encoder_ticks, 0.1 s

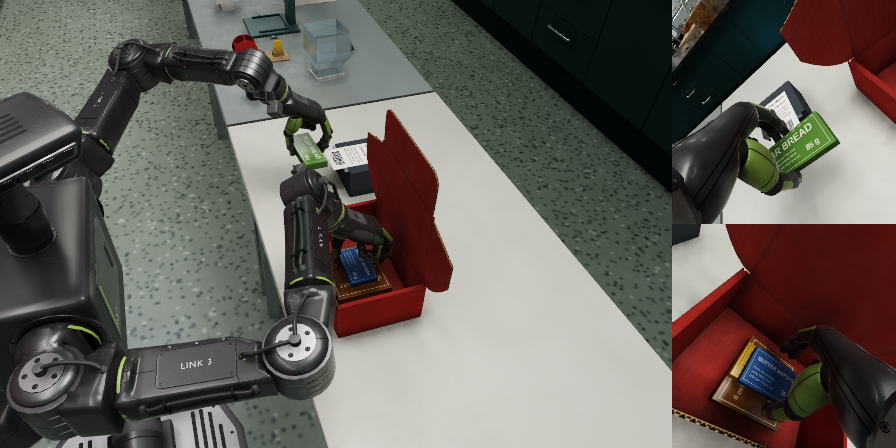R joints 95 15 -84 91 58 -92 72, 540 -4 66, -1 -9 -100, 100 0 -1, 73, tips 15 3 125, 24 91 126, 6 90 125, -10 41 62, -22 40 57. L joints 118 59 -101 104 81 -74 46, 521 280 136, -1 2 -100, -100 0 1, 45, tips 14 -14 124, 23 -75 125, 6 -72 126, -10 -43 56, -22 -42 51. Torso joints 239. Base. Camera 269 -680 866, 23 68 -70, 95 -31 1
3127,2217,1091,3086,2711,1004,2871,73,15,3,125,24,91,126,6,90,125,-10,41,62,-22,40,57,3395,2721,900,3236,2964,1202,2577,45,14,-14,124,23,-75,125,6,-72,126,-10,-43,56,-22,-42,51,239,0,0,2048

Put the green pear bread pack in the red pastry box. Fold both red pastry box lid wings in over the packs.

3174,2224,1113,3074,2755,986,2842,72,15,3,125,24,90,125,6,90,125,-10,41,65,-22,40,57,3396,2720,900,3235,2966,1201,2576,30,13,-37,120,23,-71,124,5,-53,118,-10,-42,56,-22,-42,50,239,0,0,2048
